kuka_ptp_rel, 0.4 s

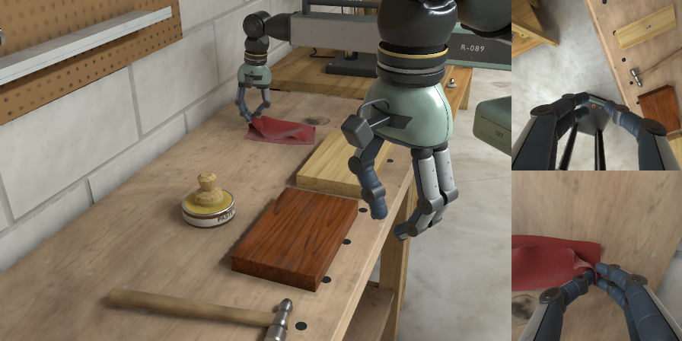R joints 47 91 267 2 -84 -19, 543 -692 58, 11 -6 -99, 87 -48 13, 0, tips 0 -10 146, 12 6 148, -12 5 148. L joints 4 112 267 1 -111 105, 690 213 307, 2 -1 -100, 32 -95 2, 21, tips 0 20 145, 12 -18 146, -12 -18 146. Torso joints 664. Camera 969 612 615, -28 -84 -47, -94 34 -5

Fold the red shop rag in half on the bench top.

R: PTP_REL {A1 -0.49, A2 -1.39, A3 -2.2, A4 -0.46, A5 1.36, A6 3.66}
R: GRIP(0.1)
